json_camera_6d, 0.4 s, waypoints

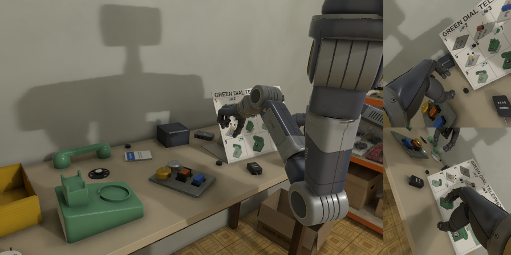R 391 46 1034, -25 77 59, -92 -39 11, 63, tips 14 7 125, 24 85 125, 6 86 126, -9 40 66, -21 39 59. L 138 7 935, -12 78 61, 49 59 -64, 41, tips 15 -19 124, 24 -75 125, 6 -74 125, -10 -41 66, -21 -39 60. Base. Camera 489, 5 -94 -34
{"right": {"position": [0.391, 0.046, 1.034], "rotation": [-0.309, 0.514, -0.800, -0.917, -0.385, 0.107], "gripper": 0.063, "thumb": [0.014, 0.007, 0.125], "index": [0.024, 0.085, 0.125], "middle": [0.006, 0.086, 0.126], "ring": [-0.009, 0.040, 0.066], "little": [-0.021, 0.039, 0.059]}, "left": {"position": [0.138, 0.007, 0.935], "rotation": [0.862, -0.221, 0.455, 0.491, 0.586, -0.645], "gripper": 0.041, "thumb": [0.015, -0.019, 0.124], "index": [0.024, -0.075, 0.125], "middle": [0.006, -0.074, 0.125], "ring": [-0.010, -0.041, 0.066], "little": [-0.021, -0.039, 0.060]}, "base": [0.000, 0.000, 0.000]}

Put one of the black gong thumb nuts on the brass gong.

{"right": {"position": [0.391, 0.047, 1.034], "rotation": [-0.309, 0.514, -0.801, -0.917, -0.385, 0.107], "gripper": 0.063, "thumb": [0.015, 0.007, 0.125], "index": [0.024, 0.086, 0.125], "middle": [0.006, 0.086, 0.126], "ring": [-0.010, 0.040, 0.066], "little": [-0.021, 0.040, 0.060]}, "left": {"position": [0.114, 0.107, 1.023], "rotation": [0.766, -0.184, 0.616, 0.641, 0.295, -0.709], "gripper": 0.041, "thumb": [0.015, -0.019, 0.124], "index": [0.024, -0.075, 0.125], "middle": [0.006, -0.075, 0.125], "ring": [-0.010, -0.041, 0.066], "little": [-0.021, -0.038, 0.060]}, "base": [0.000, 0.000, 0.000]}
